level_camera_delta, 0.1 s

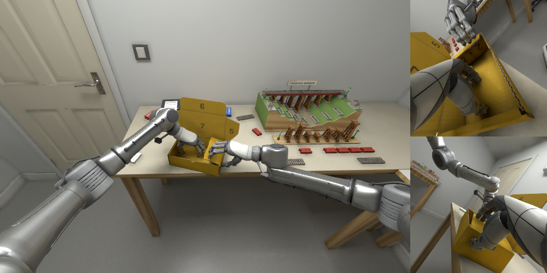R 52 555 479, -63 75 19, -72 -66 21, 56, tips 13 15 134, 24 88 135, 6 87 135, -11 87 131. L -69 611 571, 4 99 10, -99 2 13, 59, tips 13 -13 133, 25 -88 136, 7 -89 136, -11 -89 132. Base. Camera 1480, 0 66 75, 100 0 0

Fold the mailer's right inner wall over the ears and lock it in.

R498507501495500483480t500507500i500496500m500498500r500495500 L499510499500500502501t500499500i501497500m500500500r500500500 B500500500
